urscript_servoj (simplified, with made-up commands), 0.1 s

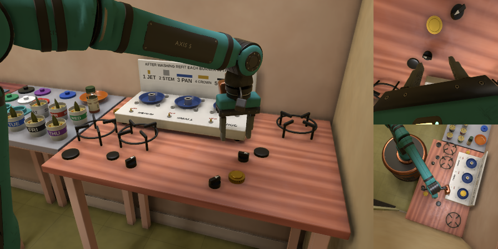R joints 19 7 102 0 71 -66, 683 -213 93, 0 0 -100, -73 68 0, 63. Camera 45 -569 522, 67 56 -48, 63 -77 -2
servoj([0.3321, 0.1296, 1.7770, 0.0047, 1.2317, -1.1568])
rq_move(109)

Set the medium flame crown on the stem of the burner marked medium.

servoj([0.3991, 0.0913, 1.8488, 0.0055, 1.1989, -1.0236])
